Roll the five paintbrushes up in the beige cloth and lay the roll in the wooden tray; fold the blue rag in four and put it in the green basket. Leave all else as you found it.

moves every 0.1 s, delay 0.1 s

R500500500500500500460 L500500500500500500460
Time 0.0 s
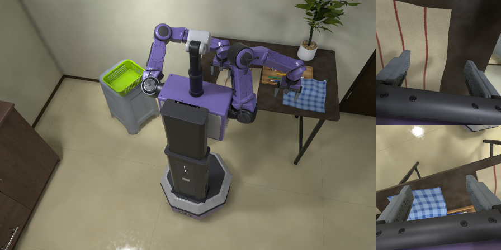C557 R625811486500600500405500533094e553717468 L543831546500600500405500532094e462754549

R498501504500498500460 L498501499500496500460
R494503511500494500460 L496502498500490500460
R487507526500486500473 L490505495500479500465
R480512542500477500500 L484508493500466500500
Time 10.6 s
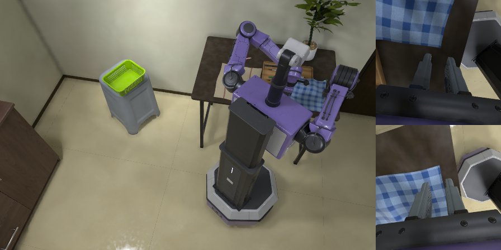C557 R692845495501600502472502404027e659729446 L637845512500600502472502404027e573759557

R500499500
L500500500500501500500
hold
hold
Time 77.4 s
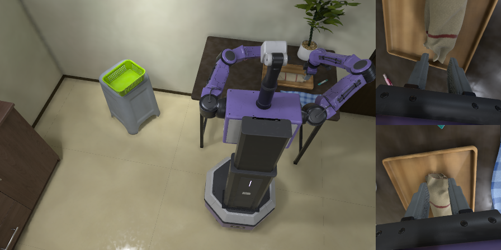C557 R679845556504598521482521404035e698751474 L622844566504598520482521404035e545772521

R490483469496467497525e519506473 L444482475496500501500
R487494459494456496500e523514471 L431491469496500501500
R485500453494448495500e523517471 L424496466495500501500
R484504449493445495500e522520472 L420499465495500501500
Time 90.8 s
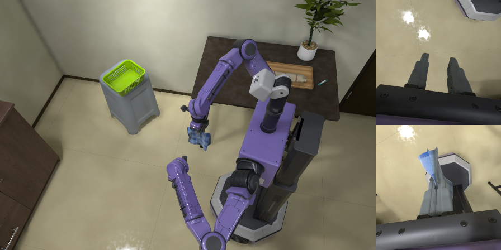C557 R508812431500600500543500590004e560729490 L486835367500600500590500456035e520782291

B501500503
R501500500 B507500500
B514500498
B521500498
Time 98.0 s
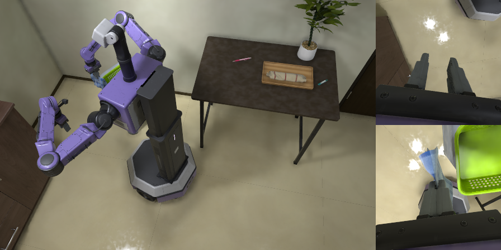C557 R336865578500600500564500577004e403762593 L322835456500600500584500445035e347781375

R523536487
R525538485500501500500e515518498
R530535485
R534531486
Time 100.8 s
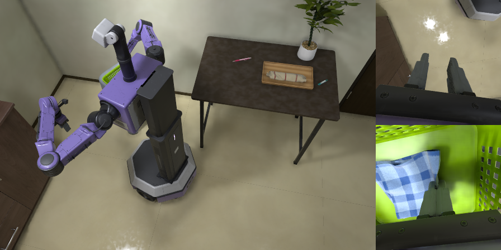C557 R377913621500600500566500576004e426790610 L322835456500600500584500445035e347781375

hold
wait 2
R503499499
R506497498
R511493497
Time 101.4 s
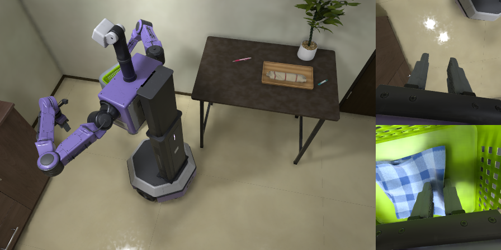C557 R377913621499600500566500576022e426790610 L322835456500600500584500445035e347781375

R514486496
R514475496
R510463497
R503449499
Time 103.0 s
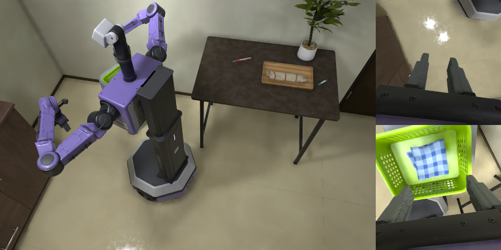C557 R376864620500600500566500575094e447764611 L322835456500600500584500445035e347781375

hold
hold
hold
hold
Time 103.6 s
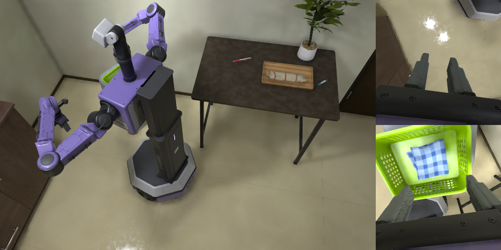C557 R376864620500600500566500575094e447764611 L322835456500600500584500445035e347781375

done
